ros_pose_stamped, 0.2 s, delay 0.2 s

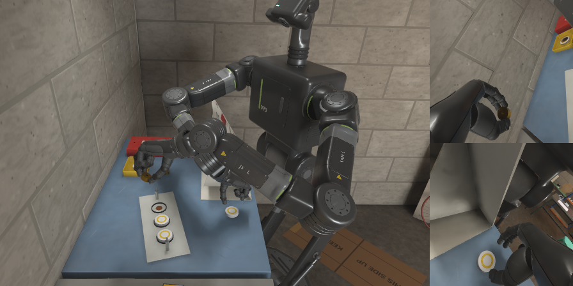R 242 61 69, 0 0 -100, -100 1 0, 50, tips 15 14 125, 24 79 126, 6 79 125, -9 40 66, -21 39 59. L 541 99 282, 43 -10 -90, -43 85 -31, 18, tips 14 -29 124, 23 -62 125, 6 -63 124, -10 -43 56, -22 -42 51. Base. Camera 707 760 750, -42 -77 -49, -88 47 3
right_pose: {position: {x: 0.2417, y: 0.0613, z: 0.0687}, orientation: {x: 0.705, y: -0.709, z: 0.001, w: 0.001}}
right_gripper: {position: 0.0498}
right_thumb: {thumb_x: 0.0146, thumb_y: 0.0144, thumb_z: 0.1246}
right_index: {index_x: 0.0239, index_y: 0.0791, index_z: 0.1256}
right_middle: {middle_x: 0.0062, middle_y: 0.0793, middle_z: 0.1251}
right_ring: {ring_x: -0.0095, ring_y: 0.0403, ring_z: 0.0658}
right_little: {little_x: -0.0213, little_y: 0.0392, little_z: 0.0594}
left_pose: {position: {x: 0.5406, y: 0.0990, z: 0.2820}, orientation: {x: -0.250, y: 0.941, z: -0.109, w: 0.201}}
left_gripper: {position: 0.0180}
left_thumb: {thumb_x: 0.0141, thumb_y: -0.0293, thumb_z: 0.1241}
left_index: {index_x: 0.0234, index_y: -0.0616, index_z: 0.1247}
left_middle: {middle_x: 0.0061, middle_y: -0.0630, middle_z: 0.1243}
left_ring: {ring_x: -0.0100, ring_y: -0.0430, ring_z: 0.0561}
left_little: {little_x: -0.0221, little_y: -0.0417, little_z: 0.0507}
base: {forward: 0.0000, left: 0.0000, turn_left: 0.000}

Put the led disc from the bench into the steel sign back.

right_pose: {position: {x: 0.2421, y: 0.0617, z: 0.0598}, orientation: {x: 0.705, y: -0.709, z: 0.001, w: 0.002}}
right_gripper: {position: 0.0599}
right_thumb: {thumb_x: 0.0146, thumb_y: 0.0074, thumb_z: 0.1246}
right_index: {index_x: 0.0239, index_y: 0.0861, index_z: 0.1256}
right_middle: {middle_x: 0.0062, middle_y: 0.0863, middle_z: 0.1251}
right_ring: {ring_x: -0.0095, ring_y: 0.0403, ring_z: 0.0659}
right_little: {little_x: -0.0210, little_y: 0.0393, little_z: 0.0593}
left_pose: {position: {x: 0.5407, y: 0.0987, z: 0.2823}, orientation: {x: -0.250, y: 0.941, z: -0.109, w: 0.201}}
left_gripper: {position: 0.0029}
left_thumb: {thumb_x: 0.0162, thumb_y: -0.0485, thumb_z: 0.1180}
left_index: {index_x: 0.0219, index_y: -0.0522, index_z: 0.1217}
left_middle: {middle_x: 0.0055, middle_y: -0.0547, middle_z: 0.1212}
left_ring: {ring_x: -0.0102, ring_y: -0.0428, ring_z: 0.0560}
left_little: {little_x: -0.0215, little_y: -0.0419, little_z: 0.0513}
base: {forward: -0.0001, left: 0.0002, turn_left: 0.000}
